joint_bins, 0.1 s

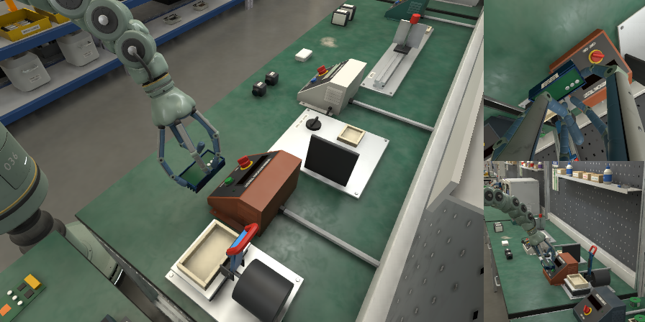R joints 17 18 -7 15 -15 15 50, 686 -195 150, 33 -33 -88, 62 -63 47, 33, tips 0 32 121, 58 -19 192, 11 15 191, -11 15 191, -59 -19 192. Torso joints 204. Camera 708 -641 655, 10 66 -74, 99 -16 -1

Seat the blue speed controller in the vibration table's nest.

132 128 133 128 126 127 117 47 128 128 128 128 128 128 128 128 128 128 128 128 128 128 128 128
